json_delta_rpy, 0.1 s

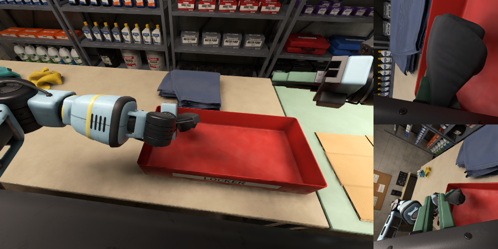R 487 -164 1136, 44 85 -29, 46 -48 -75, 11. L 538 99 915, 76 0 -65, -65 0 -76, 13. Base. Head 7 52. Camera 177 9 1331, 62 8 -78, 12 -99 0

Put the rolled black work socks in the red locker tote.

{"left": {"position": {"x": -0.1, "y": -0.5, "z": -5.6}, "grip": 0.08}}
